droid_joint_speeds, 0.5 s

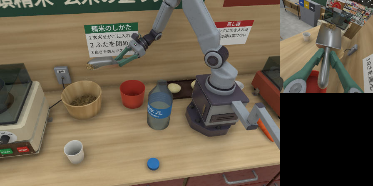R joints 45 35 125 102 60 21, 429 -168 275, 84 36 -40, 40 -91 2, 15. Camera 453 634 800, -11 -73 -67, -99 14 1

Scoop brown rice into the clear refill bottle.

[0.29, -0.83, 0.29, -1.15, -0.07, 0.70, 0.99]
